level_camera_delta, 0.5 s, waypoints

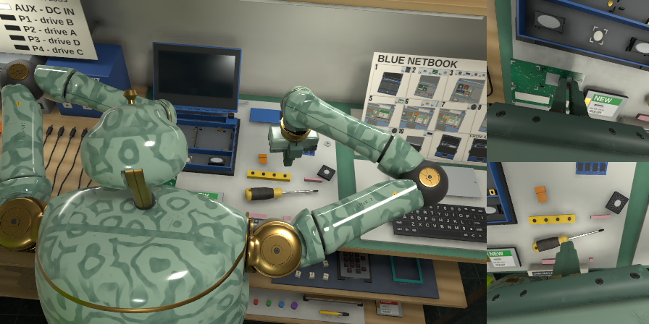R 140 868 654, -1 100 6, 100 0 9, 0. L -172 929 659, 1 100 0, 100 -1 -9, 7. Base. Camera 1842, 3 80 60, 100 -3 0

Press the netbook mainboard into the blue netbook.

R500500500 L524499628500500501493 B500500500
